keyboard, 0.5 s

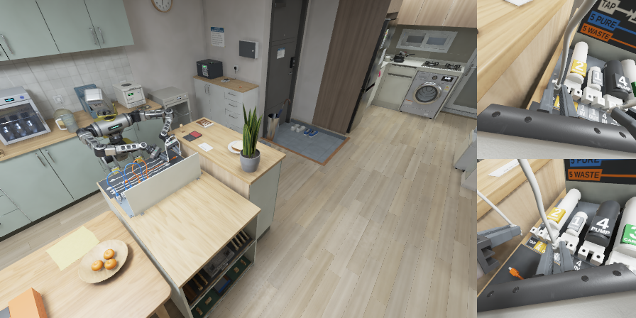R -607 1047 1414, 82 57 -6, -8 1 -100, 13. L -524 1048 1509, 69 57 -45, -54 0 -84, 13. Base. Camera 1151, 0 60 80, 100 0 0

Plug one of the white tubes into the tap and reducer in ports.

R> d41 f16 s11 x13 L> d30 f16 s24 x13
